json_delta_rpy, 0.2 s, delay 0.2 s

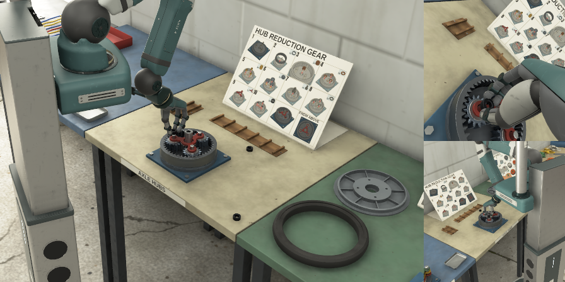R 334 129 100, -1 0 -100, 93 37 -1, 14, tips 15 31 124, 24 60 126, 6 60 124. Base. Camera -263 -1368 1084, 37 76 -54, 91 -42 3

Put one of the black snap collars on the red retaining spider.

{"arm": {"position": {"x": -0.6, "y": 0.2, "z": -6.0}, "grip": 0.00}}
